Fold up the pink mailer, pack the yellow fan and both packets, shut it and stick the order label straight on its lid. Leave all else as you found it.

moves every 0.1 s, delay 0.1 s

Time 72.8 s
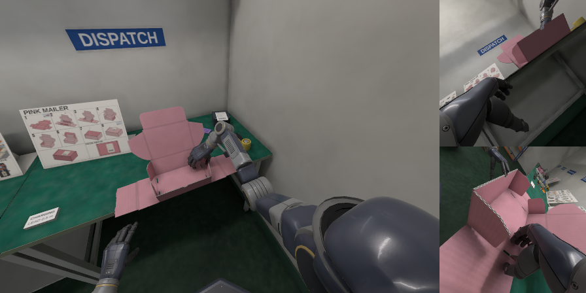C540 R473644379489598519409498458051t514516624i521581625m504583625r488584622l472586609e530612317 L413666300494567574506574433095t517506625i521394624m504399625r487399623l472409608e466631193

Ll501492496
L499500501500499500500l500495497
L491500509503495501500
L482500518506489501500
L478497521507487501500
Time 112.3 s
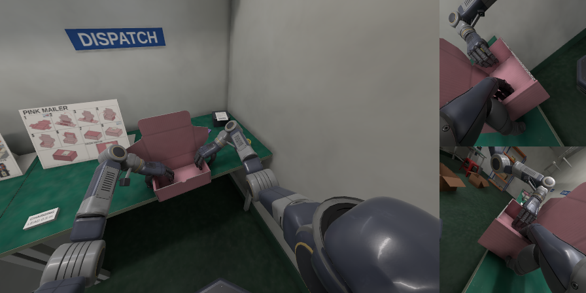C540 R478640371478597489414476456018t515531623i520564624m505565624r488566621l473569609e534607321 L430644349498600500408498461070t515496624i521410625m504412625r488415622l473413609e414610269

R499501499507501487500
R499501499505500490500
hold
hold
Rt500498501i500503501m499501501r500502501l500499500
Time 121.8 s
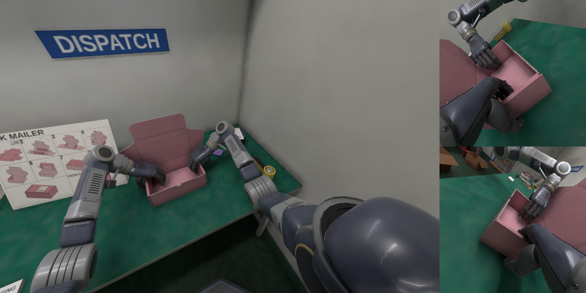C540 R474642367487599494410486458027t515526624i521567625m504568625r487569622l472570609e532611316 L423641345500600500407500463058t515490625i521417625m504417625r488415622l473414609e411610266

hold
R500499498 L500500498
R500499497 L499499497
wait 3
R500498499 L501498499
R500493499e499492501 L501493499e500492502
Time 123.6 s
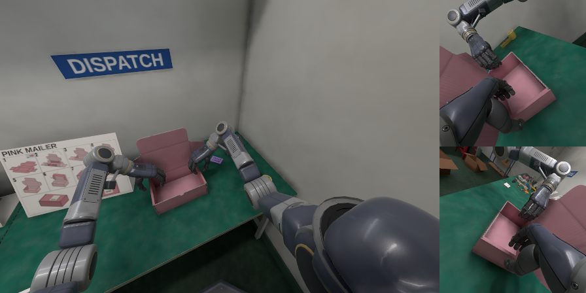C540 R473642366487599494410486458027t515526624i521567625m504568625r487569622l472570609e532612316 L423642344500600500407500463058t515490625i521417625m504417625r488415622l473414609e411610265

hold
hold
R505488496501501500500 L496486490500496500500
R509479495501503499500 L490475482500492500500
R513482496500507499500 L481478478500487499500
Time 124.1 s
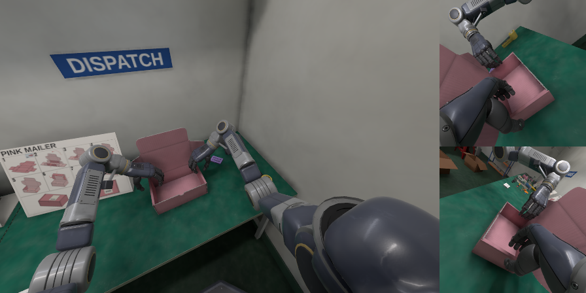C541 R475637365487599495410486460027t515526624i521567625m504568625r487569622l472570609e534612315 L421636340500600500410500457058t515490625i521417625m504417625r488415622l473414609e409612262

R516490500500511499500 L475487476500484499500
R518495503500512498500 L472492476500482500500
R519496504499512498500 L472493476500482500500t500501500i500499500m500499500l500499500
R519496503499512498500 L471495472500482500500
R519496503500512498500 L470498468500482500500t500502500i500498500m500498500r500498500l500498500
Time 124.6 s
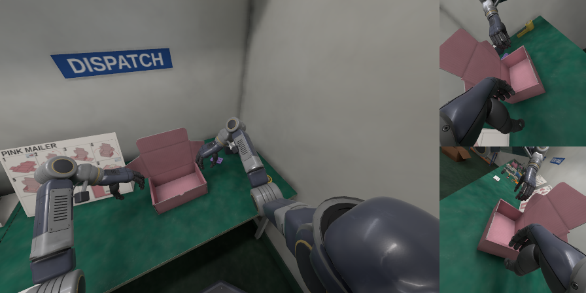C540 R485634367489599497403489480027t515526624i521567625m504568625r487569622l472570609e539617312 L406631327500600501428501430059t515490625i521416625m504416625r488415622l473413609e407620250

R517495503501512498500 L469501465500482500500
R517496504500512498500 L469502463500483500500t500502500i500497500m500497500r500497500l500498500
R516496505500512498500 L470503462500483500500t500502500i500498500m500498500
R516497508500512498500t500496500i500504500m500504500r500504500l500504500 L470503463499482500500t500503500i500497500m500497500r500498500l500499500
R516498511500512498500i500505500l500505500 L470504463499482500500
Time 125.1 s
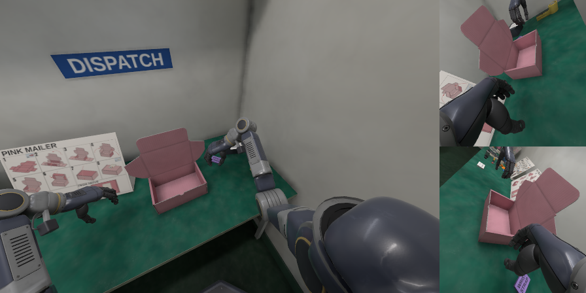C540 R494632370493600499400493503028t515525624i521568625m504569625r487569622l472571609e542619309 L389632308500600502456501410065t515493625i521413625m504413625r488412622l473411609e410628237

R517499516500512498500l500504500 L469504463500482500500t500503500i500498500m500498500r500498500l500497499
R516500521500512498500t500491500i500509500m500509500r500509500l500508500 L470503463500483500500
R514501525500512498500t500496500i500503500m500504500r500503500l500503500 L470503463500483500500t500502500i500498500m500498500r500497500l500498499
R513502528501512498500t500489500i500510500m500510500r500510500l500510500 L469503463500482500500r500498500
R512502529501512498500t500497500i500502500m500502500r500502500l500502500 L470503463500482500500t500502500i500497500m500497500r500498500l499498499
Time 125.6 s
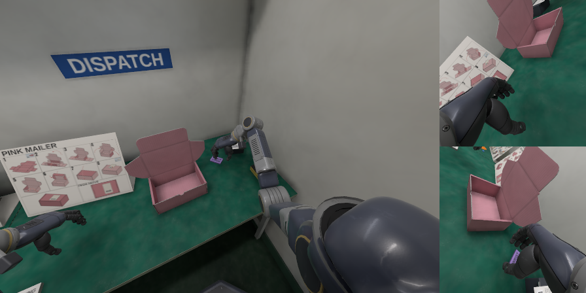C540 R502633383496600500403496526046t515516624i521577625m503578625r487578622l472580609e544616312 L372635288500600502488502401071t515496625i521410625m504410625r488409622l473410609e413632228

R508503527500512498500t500490500i500510500m501510500r500510500l500510500 L470503463499482500500i500498500
R503505525500511498500t500498500i500502500m501502500r500502500l500502500 L470504463499482500500t500503500i500498500m500497500r500498500l499495498
R496508524501507499500t501490500i500510500m500510500r500510500l501506499 L469504463500482500500l499495498
R489510524t501497500i500503500m500503500r500503500l501501500 L469503463500482500500t500503500i500498500m500498500r500497500l499494498
R482512522501501500500t500489500i500510500m500510500r500511499l500510497 L470504464500482500500
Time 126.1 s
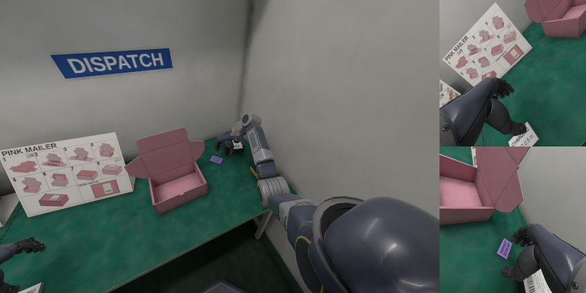C540 R502637397499600500409499541067t515506625i521588626m504588625r487589622l473587610e542610319 L355637269500600502523502403077t515499625i521408625m504407625r488407622l473408608e414633223

R478515520t500496500i500504500m500504500r500504499l499506498 L473507467500483501500i500498500
R480521514t500489500i500511500m500511500r500511500l500509496 L481520475500488501500
R485523509t500488499i500512499m500512500r500509500l500508497 L488529484499494500500
R492516504l500507497 L495521492499497500500
Rt500495499i500504499r500506500l499507497
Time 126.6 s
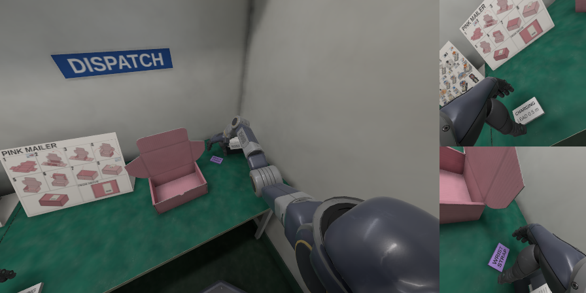C540 R493647405499600500409499541096t515491624i521604625m504603625r487601622l473599605e536604323 L345647257500600502541501409080t515501625i521406625m504406625r488405622l472404607e418634221

hold
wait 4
L501499500
hold
hold
hold
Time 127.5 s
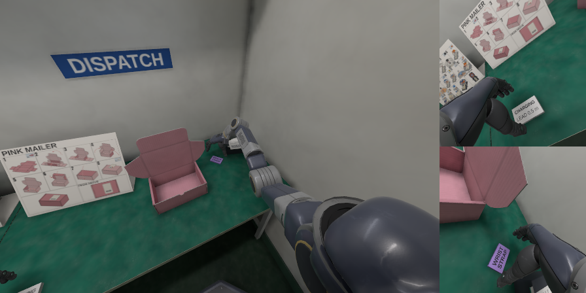C540 R493647405499600501409498541096t515490624i521604625m504604625r487605622l472601604e536604322 L345647257499600501541501409080t515501625i521406626m504406625r488405622l472404607e418634221

R500518500t500501500i500496501r500496500l500499500 L501518500r500503500l500503501
R499535501t500507502i500493502m500498500r500494500l500497501 L501535499t500495500i500503500m500502500r500506500l500505502
R500536500t500505501i500495501m500495500r500496500 L501536499t500498500m500503500r500502500l500502501
R500526500r500497500 L501526499t500496500i500505500m500505500r500503500l500502501
R501514499t500502500i500501500m500499500 L501514499t500499500i500501500m500501500
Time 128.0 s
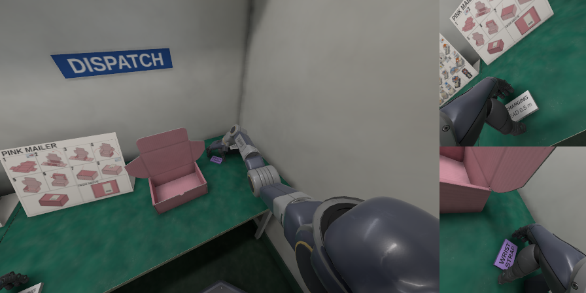C540 R493661405499600501409499541089t515495625i521598626m504600625r487600622l473595607e534603322 L345660257500600501541501409074t515498625i521409625m504409625r488409622l472408608e424636220

Rt500511501i500496500m500498500 Lt500490500i500505500m500502500
Rt500502500i500500499 Lt501481499i500509500m500504499
Rt500507501i500497500m500496500r500495500l499500500 Lt501481499i500509500m500505499r500504500l500504501
Rt500515501i500494501m500494500r500494500l499499501 Lt501481498i500510500m500508500r500508500l500508501
Rt501522501i500489501m500493500 Lt501483497i500512499m500511500r500512500l500511500
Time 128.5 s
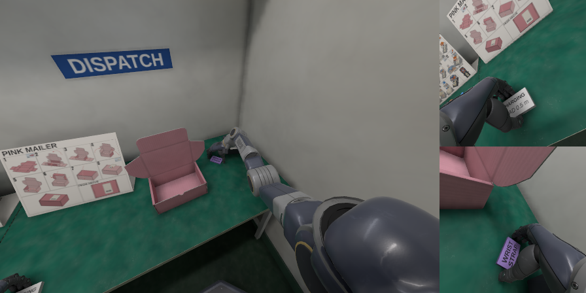C540 R493662406499600501409499541082t515499625i521595626m504596625r487595622l473594608e534603323 L345661257499600501541501409049t516480624i521418626m504415625r488415622l473413610e424636220

Rm500494500r500497500l499500500 Lt500484497i499513499m500511500r500510500l500509500
Rt501517499i500493500m500495500r500497500l500498501 Lt501484497i499515498m501509499r500503499l500507499
Rt501515499i500492500m500496500r500496500l500497501 Lt501482496r500502499l500505500
Ri500491500m500496500r500496500
R499498499t501515499i500490500m500495500r500496500l500497501 L501496500
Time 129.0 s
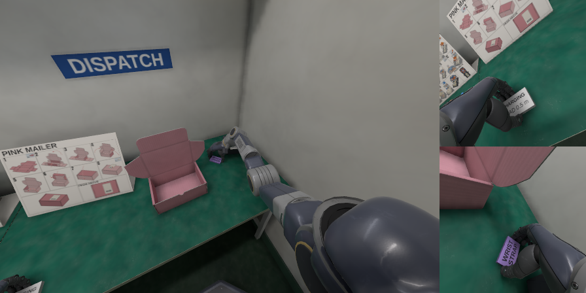C540 R493661406499600501409499541066t515509626i521589626m504590625r487590622l473591609e534603323 L345661258499600501541501409044t516480624i521421626m504421625r487420621l473425609e424636220

R499492499t501516498 L501491500
R500481499 L500481499
R502472499t501516498i499489499m500494499r500498500l500498500 L500472498
R502465498t501517498i499487499m500492499r500497500l500497500 L501464499e484495498
R501463498t501518498i499486499r500497500l500497500 L501463499
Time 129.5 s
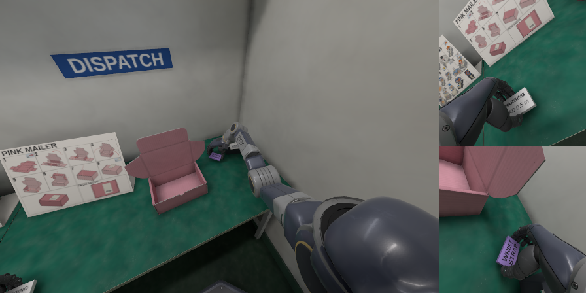C540 R493650406499600501409498541064t515510625i521589626m504589625r487586622l473587609e535604322 L345650257499600501541502409044t516480624i521421626m504421625r487420621l473425609e420635220

R500475499 L500476499
hold
Rt501520498r500498500l500499500
hold
R502498497 L502498500
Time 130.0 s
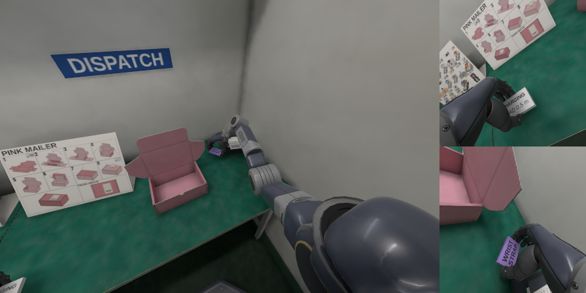C540 R493644405499600501409499541064t515509625i521588626m504589625r487584622l473585609e536603323 L345644257499600501541501409044t516480624i521421626m504421625r487420621l473425609e417634220

R509493487500505500500 L506494504
R517488476500510500500 L510490509
R521486470500513500500e517533474 L513488512
R522484466500516500500 L515487515
R518484462499517500500 L517487518t499481496m500506499
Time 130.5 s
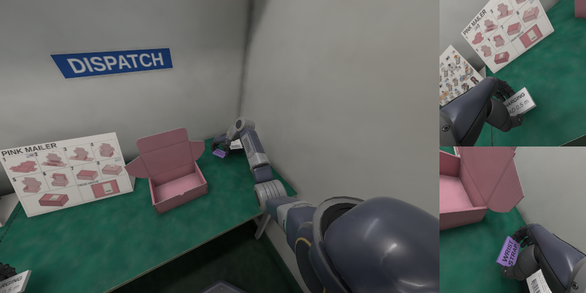C540 R501638394499600502418498558064t515509625i521588626m504589625r487583622l473585609e542618312 L350639263499600501541502409044t516480624i521421626m504421625r487420621l473425609e417634221

R506486462499516500500 L519489520
R492489464499515500500 L520492522
R475492467499513500500 L520495523
R463495469499512499500t500520498r501500500 L519496523
R456497470499511499500 L519497523501499500500
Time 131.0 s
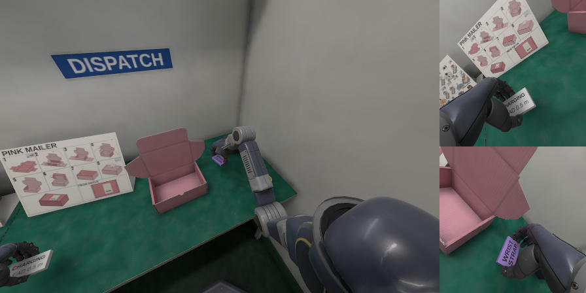C540 R493633375500600502437499577064t515509625i521588626m504589625r487583622l473585609e539627300 L361635275499600501541501409044t515480624i521421625m504421625r487420621l473425609e420635224

R454497470500511500500 L520497523
R454497470500510500500 L520496522
R454498472500510500500 L521496522
R454505477500508500500 L521497523500499500500
R457513482500506500500 L520497523t501481495i500512498r500501500
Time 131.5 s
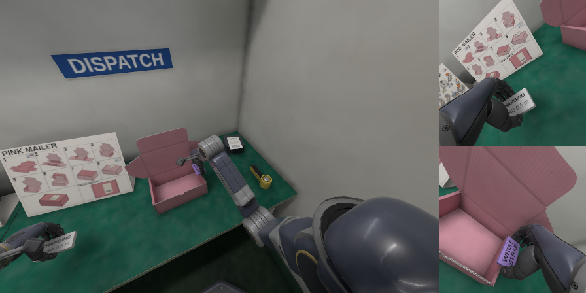C540 R468633361500600502452499588064t515509625i521588626m504589625r488583622l473585609e529628297 L372634288499600502543502410044t515480624i521421625m504421625r487420621l473425609e423635226

R467523489 L520497523
R479530494500501501500 L521496523
R491535498 L521496522500499500500
R498536499 L521496523
R501534499 L520496523
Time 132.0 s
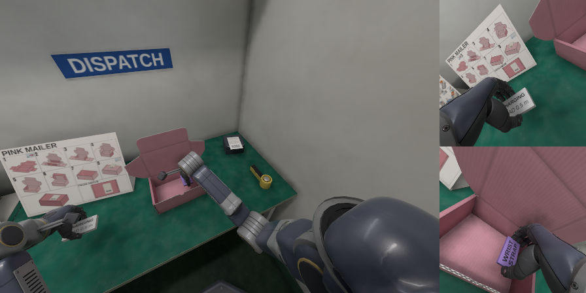C540 R457650358500600501455499589064t515509625i521588626m504589625r488583622l473585609e527630291 L382632301499600501544502410044t515480624i521421625m504421625r487420621l473425609e423635230

R501531499 L520496523
R501523499 L520497522
R501514499t500514499i500491500m500495500 L519497520501499500500
R501506500t500504500i500497500m500498500 L511497512
R501501500t500499500i500501500m500501500r500501500l500501500
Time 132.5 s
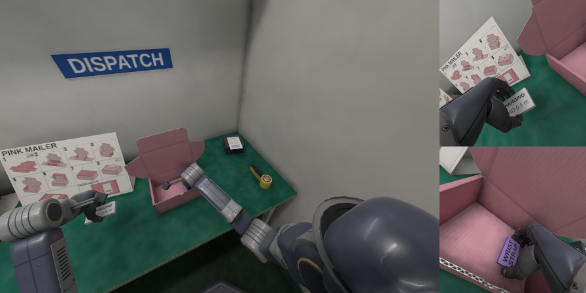C540 R457661358500600501455499589065t515509625i521588626m504589625r488583622l473585609e529632288 L391631311499600502545502411044t515480624i521421625m504421625r487420621l473425609e422633234

Rt500498500i500502500m500502500r500503500l500502500 L501499499t502481496m500507499
Rt500497500i500504500m500504500r500504500l500503500
Rt500495500i500504500m500505500r500506500l501502500
Rt500492500i500505500r500510500l501506498
Rt500492499i500502500
